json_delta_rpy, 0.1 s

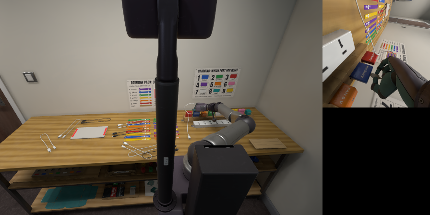R 770 -153 118, 86 7 -51, -7 100 2, 2, tips 18 35 107, 19 58 108, 7 45 63, -10 43 56, -22 42 51. Base. Camera -361 164 823, 85 0 -52, 0 -100 0

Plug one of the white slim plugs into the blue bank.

{"arm": {"position": {"x": -0.6, "y": 0.0, "z": -0.1}, "grip": 0.00}}
